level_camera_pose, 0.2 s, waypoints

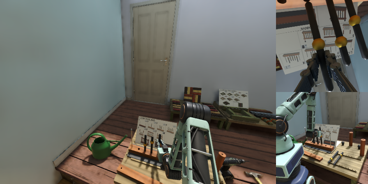R 181 656 579, -2 33 94, -100 -1 -2, 17. Base. Camera 1066, 0 34 94, 100 0 0
R545664395498533594400499498017 B500500500

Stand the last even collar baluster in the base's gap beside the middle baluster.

R545666395498533594400499498000
